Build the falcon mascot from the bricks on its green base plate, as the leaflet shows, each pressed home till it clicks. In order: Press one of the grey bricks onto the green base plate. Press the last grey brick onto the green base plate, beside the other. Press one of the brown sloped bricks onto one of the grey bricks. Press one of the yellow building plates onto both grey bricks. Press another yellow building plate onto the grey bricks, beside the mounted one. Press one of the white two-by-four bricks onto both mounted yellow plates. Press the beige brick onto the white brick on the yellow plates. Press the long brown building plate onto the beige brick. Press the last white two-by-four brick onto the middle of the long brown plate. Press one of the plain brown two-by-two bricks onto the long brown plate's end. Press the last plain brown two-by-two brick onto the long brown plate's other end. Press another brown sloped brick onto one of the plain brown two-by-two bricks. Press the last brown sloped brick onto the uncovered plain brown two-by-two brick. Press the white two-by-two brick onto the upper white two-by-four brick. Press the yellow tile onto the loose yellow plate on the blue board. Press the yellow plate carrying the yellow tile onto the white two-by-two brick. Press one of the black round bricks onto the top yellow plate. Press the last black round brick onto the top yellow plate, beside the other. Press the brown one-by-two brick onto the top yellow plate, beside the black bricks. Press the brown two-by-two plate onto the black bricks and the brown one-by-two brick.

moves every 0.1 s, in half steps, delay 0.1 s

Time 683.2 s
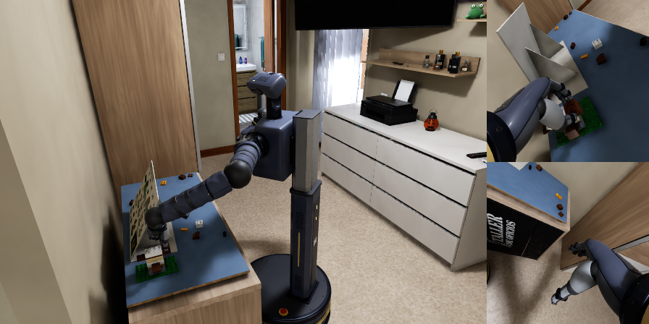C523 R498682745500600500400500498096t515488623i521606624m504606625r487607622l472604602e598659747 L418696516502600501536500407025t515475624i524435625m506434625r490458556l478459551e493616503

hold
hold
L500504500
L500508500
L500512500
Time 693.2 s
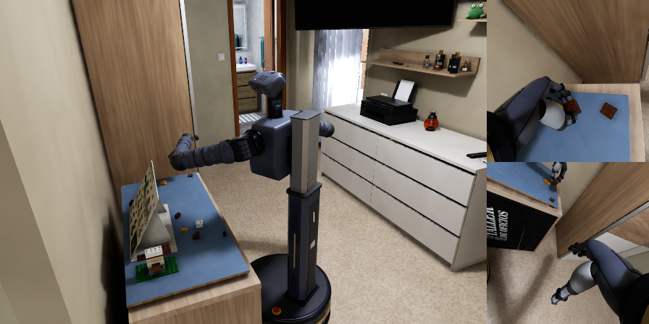C523 R520682751500600500401500515096t515488623i521606624m504606625r487607622l472604602e618659736 L393696712499600500585501447025t515475624i523434625m506435625r490460562l479460556e419649617

L441390422499508497500r500500497l500500498
L440404405501510498500l500500498
L440420392500510500500i497521492r500499497l500499498
L444432383498510499500
L448440376498512499500
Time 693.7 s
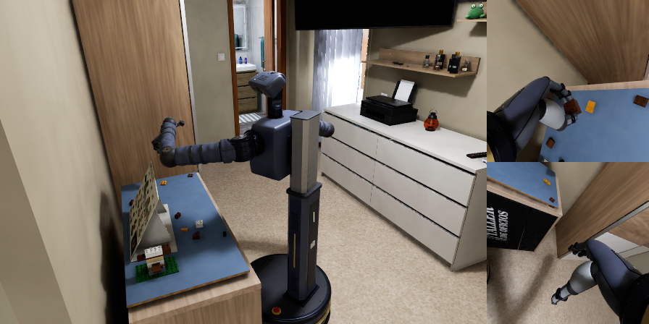C523 R520682751500600500401500515096t515488623i521606624m504606625r487607622l472604602e618659736 L378668689500600500580500440025t515475624i524435625m507435625r490460558l479459553e413637597

L453450370500512500500r499499499l500499498e508478394
L459458366500512500500e517478390
L464464361500512500500
L470470358501512498500r500498499
L475476356499512497500
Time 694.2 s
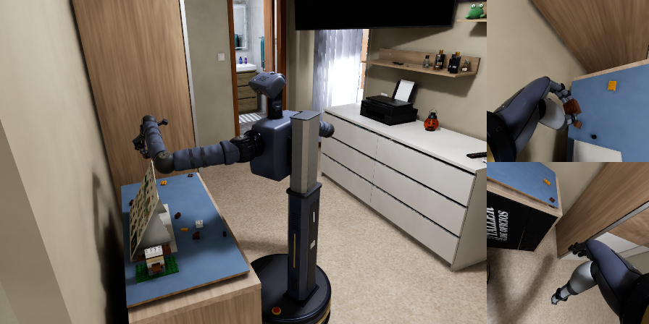C523 R520682751500600500401500515096t515488623i521606624m504606625r487607622l472604602e618659736 L366655654499600500573501431025t515475624i523435625m507435625r490458556l478458551e416632568

L482480355498514499500
L487484355500514500500
L492490353500512500500
L497494353498512499500
L501498353498514499500
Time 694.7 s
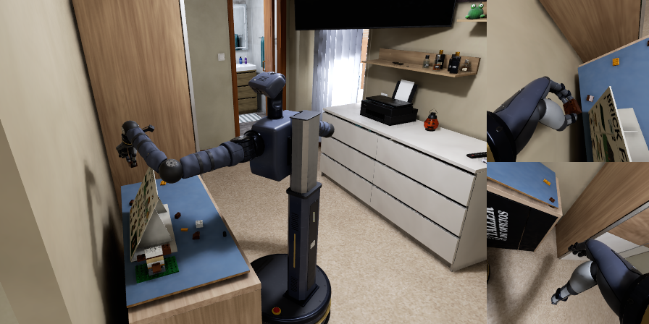C523 R520682751500600500401500515096t515488623i521606624m504606625r487607622l472604602e618659736 L361650615499600500564501423025t515475624i523435625m507435625r490457556l478458551e428630543

L508500354500514500500
L515504353500512500500
L519508353498512499500
L525512354498512499500
L531518357501512498500
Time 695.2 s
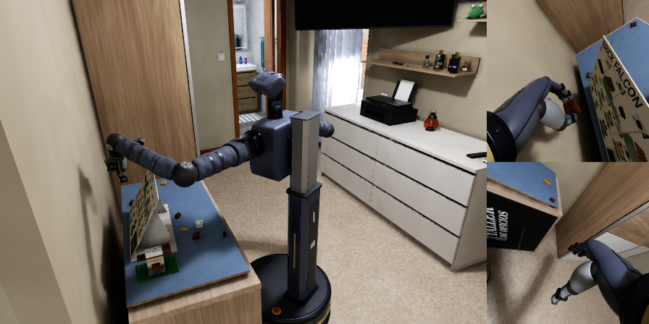C523 R520682751500600500401500515096t515488623i521606624m504606625r487607622l472604602e618659736 L364651575499600500554500416025t515475624i523435625m507435625r490457556l478458551e445625527

L536524359501512498500
L542528362498512499500e546498474
L548536367498512499500e542498478
L554544373500512500500e541498480
L562556379498510499500e545500482
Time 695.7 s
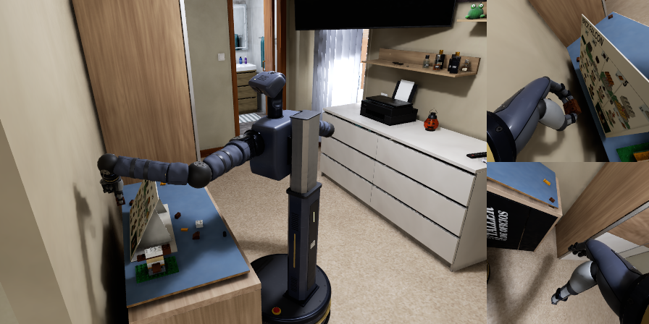C523 R520682751500600500401500515096t515488623i521606624m504606625r487607622l472604602e618659736 L374657537500600501545501411025t515475624i523435625m507435625r490457556l478458551e459622518

L565566392500508500500e542510483
L565582409498508499500
L558592428498508499500
L543594454498506499500
L525588477500504500500
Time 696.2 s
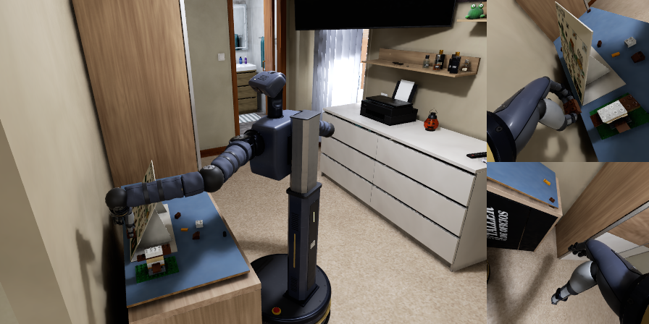C523 R520682751500600500401500515096t515488623i521606624m504606625r487607622l472604602e618659736 L391677510500600500537500407025t515475624i523435625m507435625r490457556l478458551e469625514

L511570492
L504550497
L502528501
hold
hold
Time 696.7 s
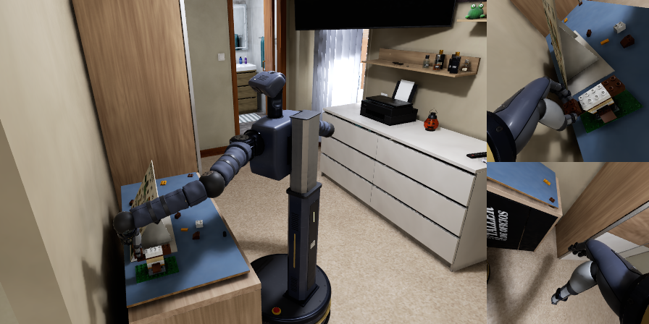C523 R520682751500600500401500515096t515488623i521606624m504606625r487607622l472604602e618659736 L395694507500600500536500407025t515475624i523435625m507435625r490457556l478458551e469630514

hold
L504502502501500498500
L506504505
L506504505501502498500
L505504503
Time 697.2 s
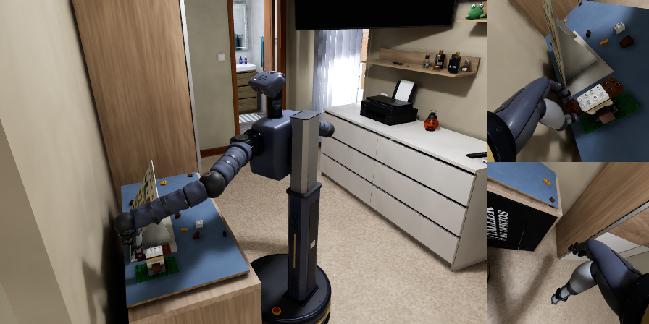C523 R520682751500600500401500515096t515488623i521606624m504606625r487607622l472604602e618659736 L395695508501600501536500407025t515475624i523435625m507435625r490457556l478458551e470630514

L504504502
L502506501
L500506500
L500506500
L500512500
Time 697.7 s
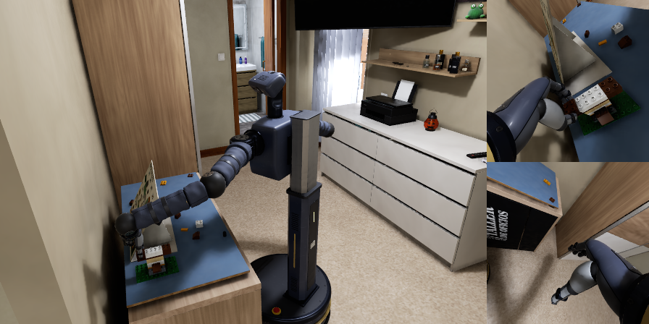C523 R520682751500600500401500515096t515488623i521606624m504606625r487607622l472604602e618659736 L396696508501600501535500406025t515475624i523435625m507435625r490457556l478458551e470630514

L500516500
L500518500
L498520499
L501518498
hold
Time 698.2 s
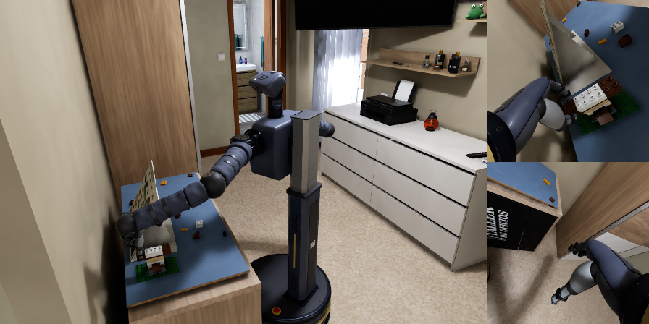C523 R520682751499600500401499515096t515488623i521606624m504606625r487607622l472604602e618659736 L396697508501600501535501406025t515475624i523435625m507435625r490457556l478458550e470631514

L499514497
L499508497
L499506497
L501506498
hold
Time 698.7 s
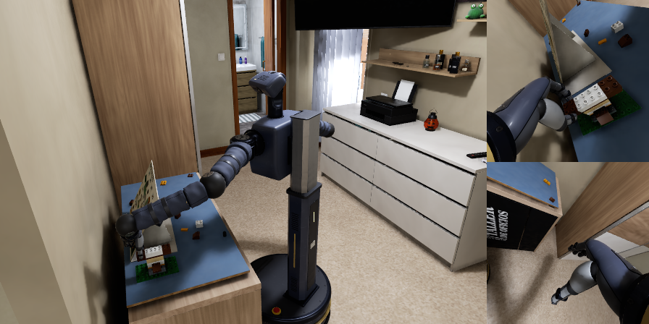C523 R520683751500600500401500515096t515488623i521606624m504606625r487607622l472604602e618659736 L396697508501600501535500406025t515475624i523435625m507435625r490457556l478458551e470631514

hold
L499504497t502478494i499511497m499510496
L499502497t500501500i500501500m500501500
L501498498t500502500i500499500m500499500
L504492497t500502500i500497500m500498500
L513474495t500502500i500496500m500496500
L533458496500502500500t500506500i500492500m500492500r500501502l500501501
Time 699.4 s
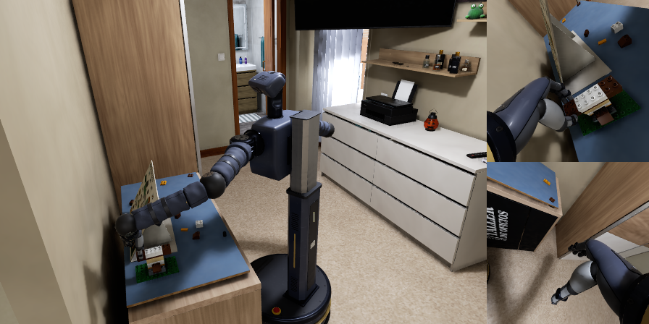C523 R520682751500600500401500515096t515488623i521606624m504606625r487607622l472604602e618659736 L396696508501600501535500406030t515478625i524433626m507433625r490457556l478458551e470631514

L576460504500506500500t500512500i500486500m500485500r500504504l501503503
L615470515500508500500t500509500m500488500r500501505l500501504e621472482
L631482538502510501500m499493500r500501503l500501503e637474490
L627490563502514501500r500499504l501501505e629474501
L614500590500516500500
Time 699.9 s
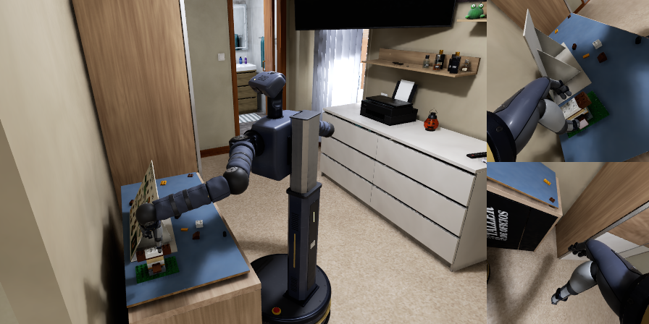C523 R520682751500600500401500515096t515488623i521606624m504606625r487607622l472604602e618659736 L418688511501600500530500405056t515489625i524418626m507418625r490459560l478460554e494625510

L596508608500516500500r500499503l501500504
L575518624503516499500r500500502l500500502e562472515
L552526633503516499500e517446511
L526538633503514499500r500501501e477454502
L503550624503512499500r500501501
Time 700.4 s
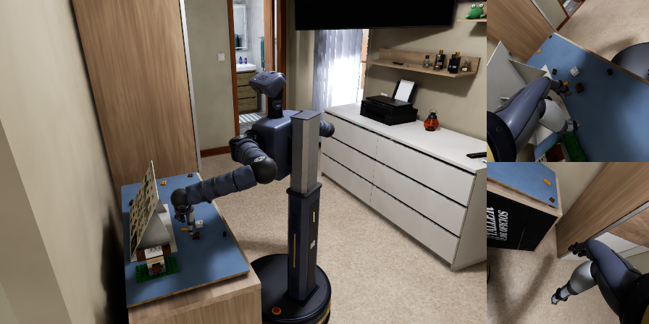C523 R520682751500600500401500515096t515488623i521606624m504606625r487607622l472604602e618659736 L442691540500600499515499401057t515489625i524418626m506418625r490458565l479461559e515616513

L490560598502510501500
L485564566502506501500
L488560534502504501500
L494548513
L498526504
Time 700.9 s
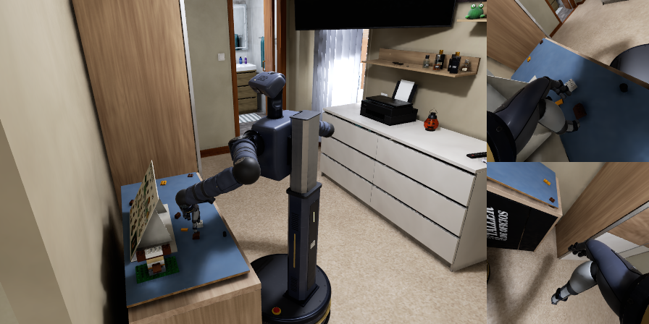C523 R520682751500600500401500515096t515488623i521606624m504606625r487607622l472604602e618659736 L440706563500600500508500400057t515489625i524418626m506418625r490459566l479461559e500617511

L501508503
hold
hold
L501514498t500496500i500504500m500504500
L501526498t500495500i500505500m500505500
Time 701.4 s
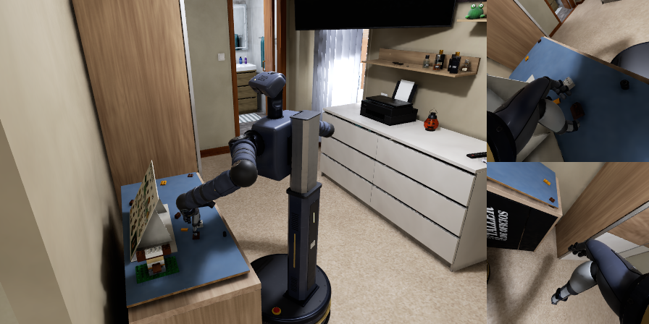C523 R520682751500600500401500515096t515488623i521606624m504606625r487607622l472604602e618659736 L440709563500600500507500400057t515489625i524418626m506418625r490459566l479461559e498619510

L500530500i500505500m500505500
L498526499t500496500i500505500m500505500
L500518500t500496500i500505500m500505500
L500510500t500496500i500506500m500505500
Lt500496500i500506500m500505500
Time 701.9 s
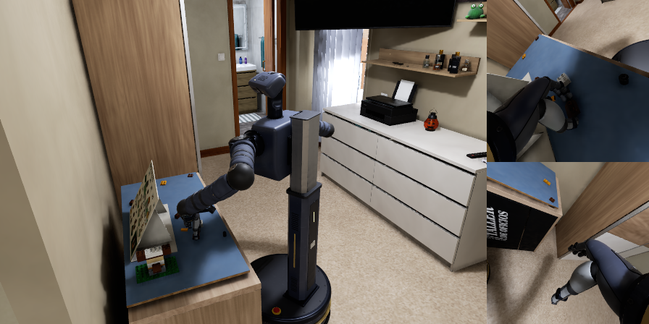C523 R520682751500600500401500515096t515488623i521606624m504606625r487607622l472604602e618659736 L440716563500600500507500400042t515483625i524426626m506425625r490459566l479461559e495622510

Lt500495500i500506500m500505500
Lt500495500i500506500m500505500
Lt500495500i500506500m500505500
Lt500498500i500504500m500505500
Lt500493499i499504499m500503499
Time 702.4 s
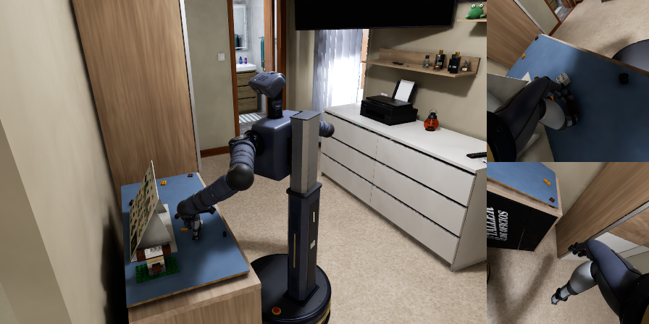C523 R520682751500600500401500515096t515488623i521606624m504606625r487607622l472604602e618659736 L440717563500600500507500400029t515478625i524434626m506433626r490459566l479461559e495622510

Lt502476493i498511496m500509496r500500498l500499498
L500496500t504462485i497518493m499515492r500500497l501500497
L501472498500498500500t505459482i497520492m499518491r500500497l501500497
L503444495i498522492m499519492r500500497l501499498
L509416478500494500500i498522492r500500497l501500498
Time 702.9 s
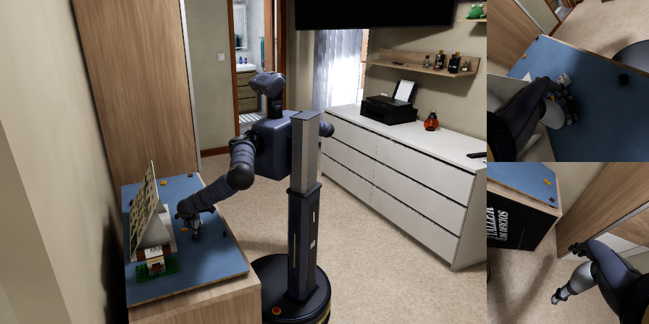C523 R520682751500600500401500515096t515488623i521606624m504606625r487607622l472604602e618659736 L440714563500600500508500400025t515475624i523435625m505434625r490459563l479461557e497621510

L512400453500488500500r500500497l500500498
L508408421500484500500m500519491r500500497l500500498
L496426395501482498500e550464516
L475446383501482498500t504461483r500499497l500499498e512472508
L455464379500482500500e483492498
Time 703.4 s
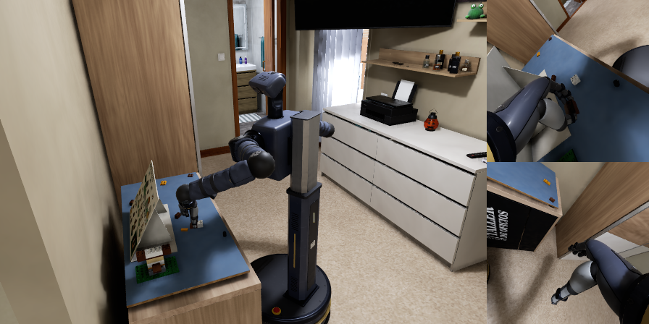C523 R520682751500600500401500515096t515488623i521606624m504606625r487607622l472604602e618659736 L442691547500600500519500402025t515474624i524435626m506434625r490460559l479460554e514611514

L439480389500484500500
L431488405500486500500r499499499l500499499
L428496429498488499500
L433506451498492499500
L454520475
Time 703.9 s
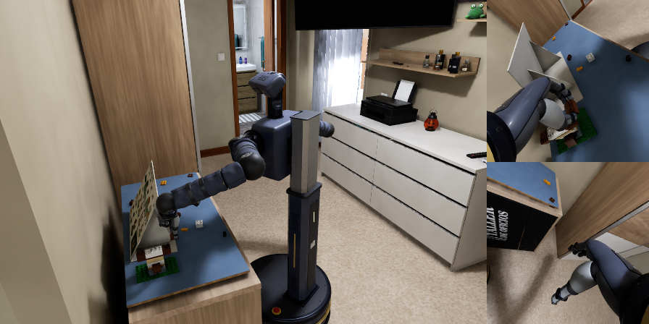C523 R520682751500600500401500515096t515488623i521606624m504606625r487607622l472604602e618659736 L426685520500600501533501405025t515474624i524435626m506434625r490458556l478459551e503614512

L478528491498498499500
L495520497
hold
L500500500499500502500
hold
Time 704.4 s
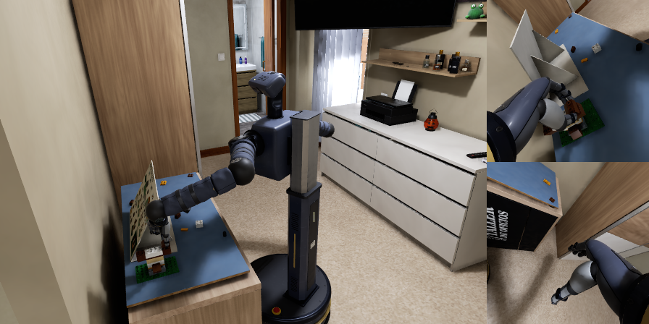C523 R520682751500600500401500515096t515488623i521606624m504606625r487607622l472604602e618659736 L420690517501600500535500406025t515474624i524435626m506434625r490458556l478459551e496617511

hold
hold
L500504500501496498500
L499508502502492496500
L499508502
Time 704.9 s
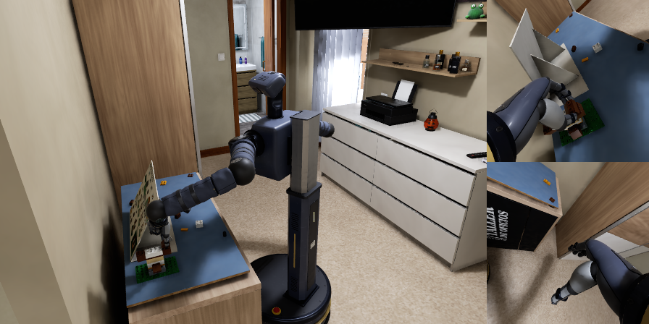C523 R520682751500600500401500515096t515488623i521606624m504606625r487607622l472604602e618659736 L420690517501600500536500407025t515474624i524435626m506434625r490458556l478459551e496617511

L500506500
L500506500
L500506500
L500508500e496498500
L500514500e496500500
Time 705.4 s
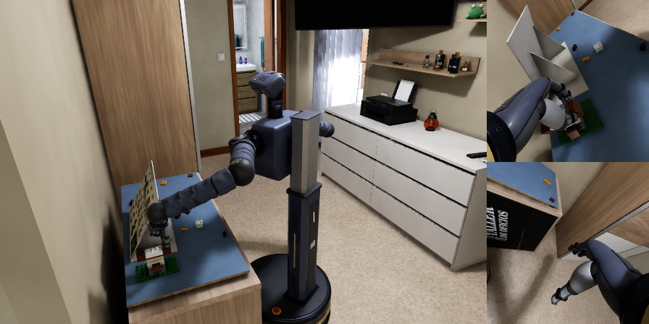C523 R520682751500600500401500515096t515488623i521606624m504606625r487607622l472604602e618659736 L420692517502600501538500407025t515474624i524435626m506434625r490458556l478459551e496618510

L500518500e494504499
L498520499
L498518499
hold
L499514497
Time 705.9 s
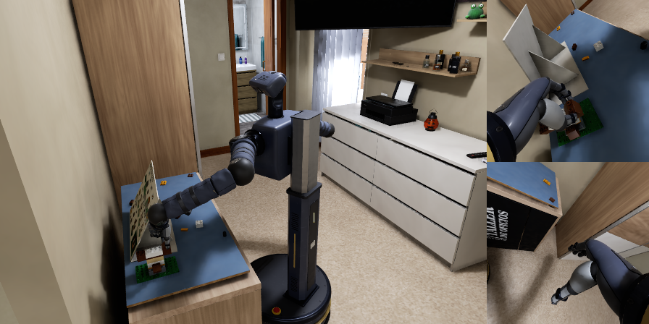C523 R520683751499600500401499515096t515488623i521606624m504606625r487607622l472604602e618659736 L420693517501600501538500408025t515475624i524435625m506435624r490458556l478459551e495618510

L499508497
L501506498
L501504498
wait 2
L500502500t502479494i499511497m499510497
L500500500t501500500i500501500m500501500
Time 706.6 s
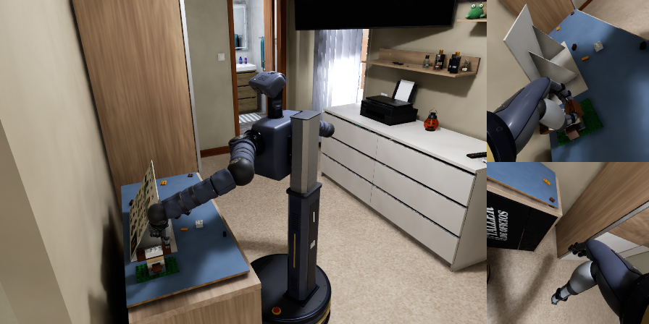C523 R520682751500600500401500515096t515488623i521606624m504606625r487607622l472604602e618659736 L420693517501600501538500407025t515475624i524435626m506435625r490458556l478459551e496617510

L500498500t500501500i500499500m500499500
L499490497t500502500i500497500m500497500
L499472493496496500500t500502500i500496500m500496500
L497454483488488501500t500506500i500492500m500492500r500501502l500501501
L494450459474470503500t500512500i500486500m500485500l500501504
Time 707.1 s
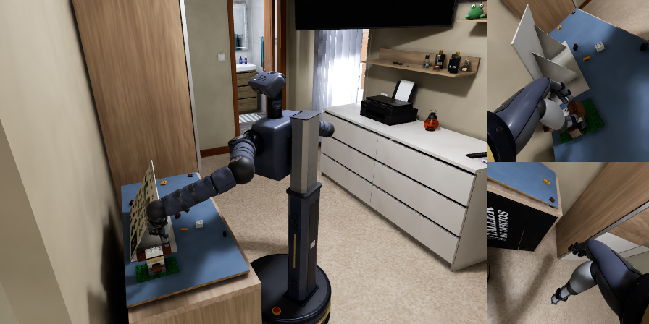C523 R520682751500600500401500515096t515488623i521606624m504606625r487607622l472604602e618659736 L419689516502600498540498408033t515479624i524431626m506430625r490458556l478459551e496616511

L487452436462454506500t500510500m500489500r500501506l500501503
L476448426457446514500t500505500r500501504l501502503e522420524
L466440425461446525500l501502503e520422528
L458428432466450537500r500500502l501501503
L456422445472456542500r500500502
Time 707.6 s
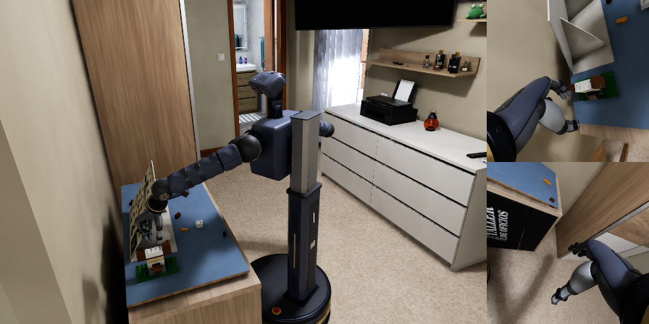C523 R520682751500600500401500515096t515488623i521606624m504606625r487607622l472604602e618659736 L413674497497594466576480439056t515489625i524418626m506418625r490460562l479462557e502598516

L464434464482472536500r500500502l500500502
L475450483489486526500r500500502
L480462490494492521500r500500502e529528492
L479466492495492520500l501499501e541578471
L481464488495490520500e537588471
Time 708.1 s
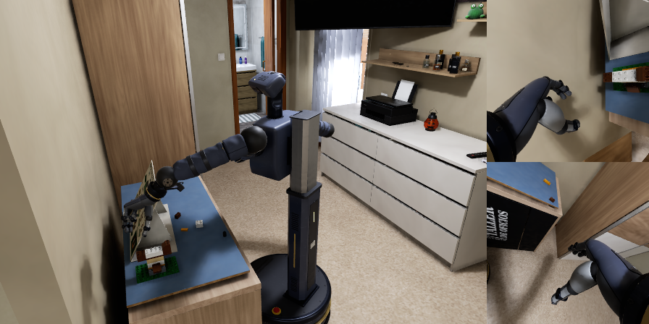C523 R520683751500600500401500515096t515488623i521606624m504606625r487607622l472604602e618659736 L404658490480586452590497457056t515489625i524418626m506418625r490460565l478462559e507592519

L475448492496490527500e527586478
L462418501496494540500e520590481
L454394515497498552500e515574487
L456390530500504554500e504564491
L459392547504514551500e490592488
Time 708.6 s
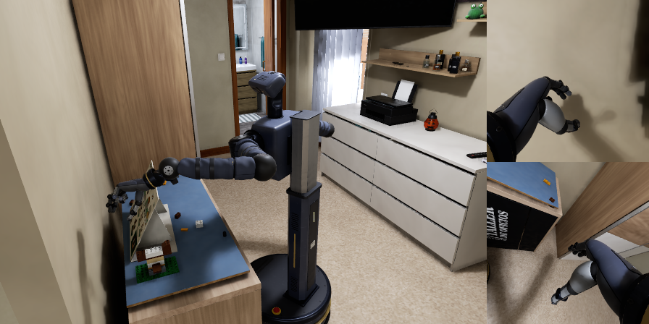C523 R520682751500600500401500515096t515488623i521606624m504606625r487607622l472604602e618659736 L394637490455573448588527462056t515489625i524418626m506418625r490460566l479461560e515615513

L464398563508522546500e463620489
L472404575509530540500e456602494
L482414587510536534500e456568498
L491424598511542528500
L502438608511546519500
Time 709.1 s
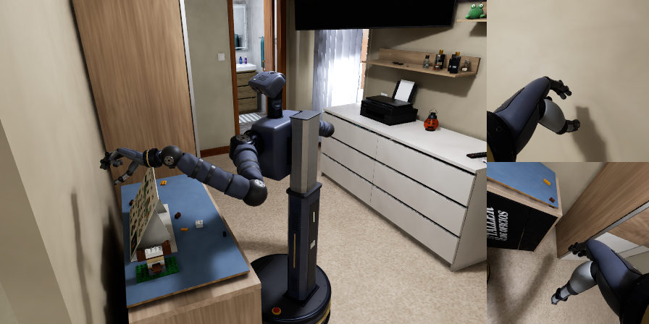C523 R520682751500600500401500515096t515488623i521606624m504606625r487607622l472604602e618659736 L385611510420553470560560447056t515489625i524418626m506418625r490460566l479461560e507638511

L511452613509550509500
L521472615507556499500
L530492615505558489500
L540512609502556479500
L548532597496552467500
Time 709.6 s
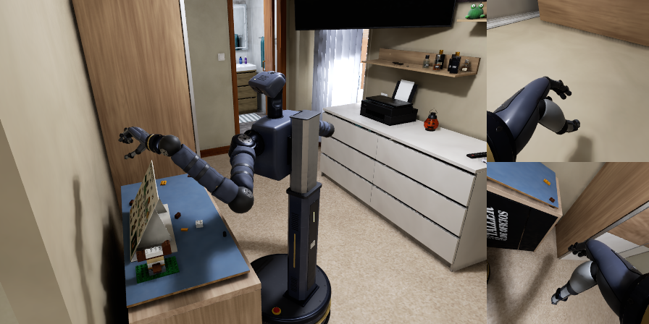C523 R520682751500600500401500515096t515488623i521606624m504606625r487607622l472604602e618659736 L391602543416553515529565430056t515489625i524418626m506418625r490460566l479461560e494645512

L555550583490548457500
L557566562484542447500
L556578539477532439500
L555582516469520436500
L549582495467510437500
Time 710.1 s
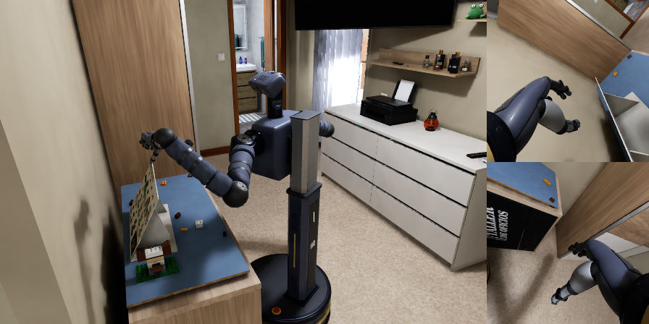C523 R520682751500600500401500515096t515488623i521606624m504606625r487607622l472604602e618659736 L407619560457585529525542413056t515489625i524418626m506418625r490460566l479461560e490639511

L542574483468500444500
L532564476469494455500
L521554475474494467500
L514544480482494478500
L508532488488496488500
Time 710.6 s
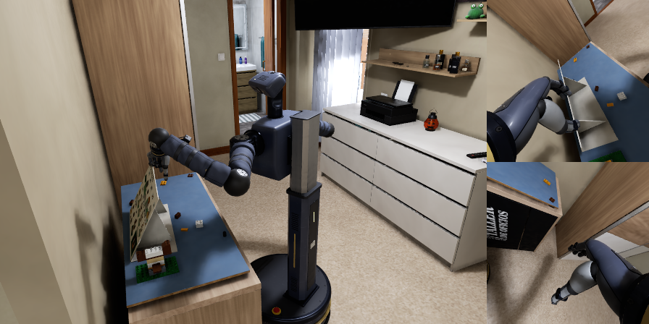C523 R520682751500600500401500515096t515488623i521606624m504606625r487607622l472604602e618659736 L418638554496600504536505407056t515489625i524418626m506418625r490460566l479461560e492627510

L503516495
hold
L500500500500500500500
hold
B500500497
B500500489
B500500475
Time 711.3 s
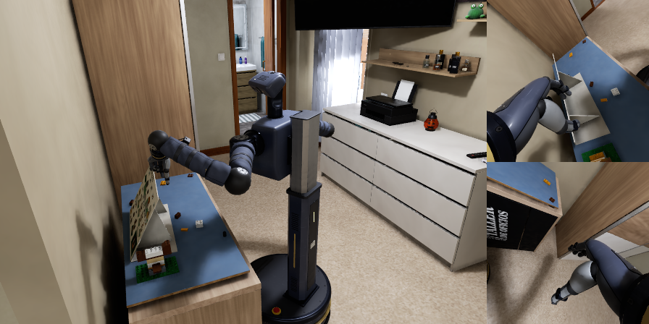C523 R520682751500600500401500515096t515488623i521606624m504606625r487607622l472604602e618659736 L418641553500600500537500407056t515489625i524418626m506418625r490460566l479461560e492626510

R502500501 L499498502 B501500460
L498498504 B501500448
B501500439
R502500501 B501500432
L502500501 B502500427
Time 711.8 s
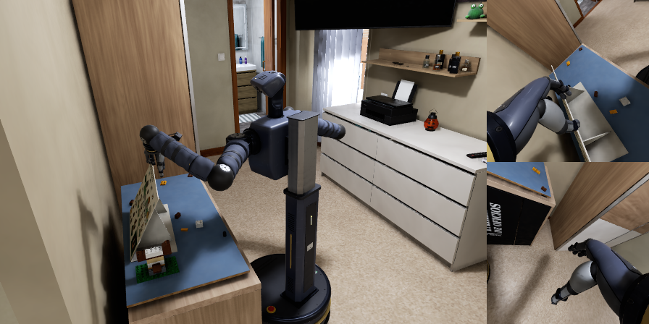C523 R539682754500600500405500530096t515488623i521606624m504606625r487607622l472604602e634659723 L408641574500600500523500403056t515489625i524418626m506418625r490460566l479461560e474626520

L501500502 B502500425
B501500426
B501500430
L500500498 B501500436
B501500445
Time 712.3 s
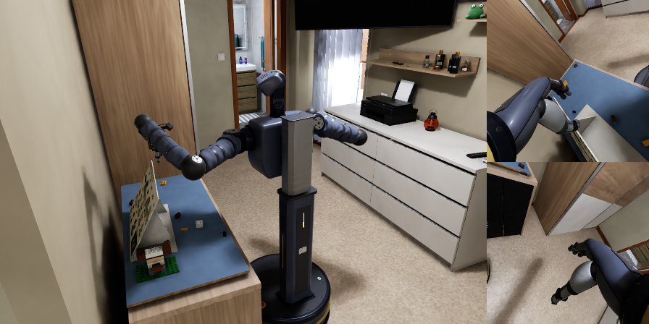C523 R574682751500600500416500555096t515488623i521606624m504606625r487607622l472604602e657659695 L399641614500600500495500400056t515489625i524418626m506418625r490460566l479461560e448626543

B501500456
L500500498 B501500469
R498500500 B500500483
L500500496 B502500495
B508500501
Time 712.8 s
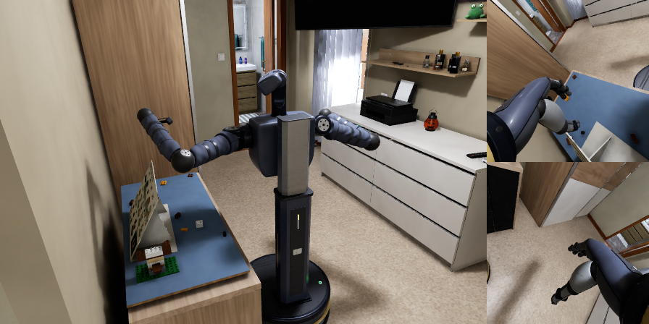C523 R592683745499600500425500566096t515488623i521606624m504606625r487607622l472604602e665659678 L398641635500600500481500402056t515489625i524418626m506418625r490460566l479461560e436626558

R498500502 B517500502
B527500502
B537500503
B545500503
B552500504
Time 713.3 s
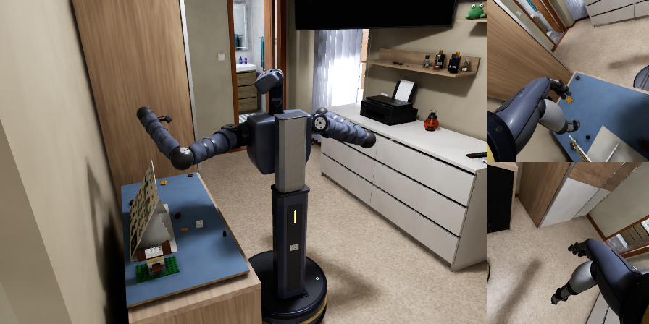C523 R588682755500600500425499566096t515488623i521606624m504606625r487607622l472604602e662659689 L395641644500600500481500402056t515489625i524418626m506418625r490460566l479461560e434626568

B558500505
B562500505
B566500505
B569501505
L500500500 B570501506
